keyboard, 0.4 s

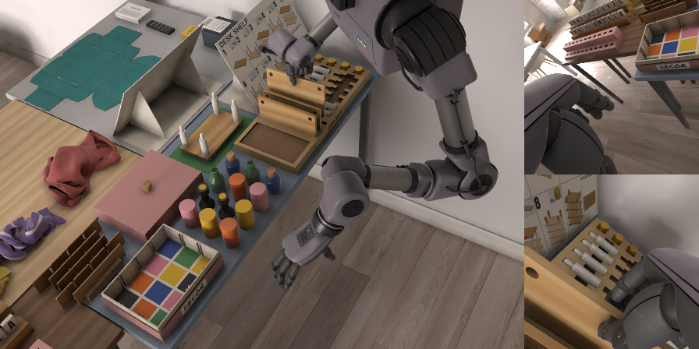R -4 1199 1470, -7 99 -10, 51 12 85, 4, tips 15 39 124, 21 58 126, 5 58 125, -12 41 57, -27 39 53. L -7 1055 671, 8 100 -4, 97 -7 23, 96, tips 15 12 123, 26 -105 124, 5 -106 125, -16 -106 122, -40 -102 103. Base. Camera 1377, -7 75 66, 100 9 0

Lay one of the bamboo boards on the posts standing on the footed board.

R> a41 r67 s24 k5 q9 j2 x4 index -1 -1 -1 ring 0 2 -1 little 0 1 -2
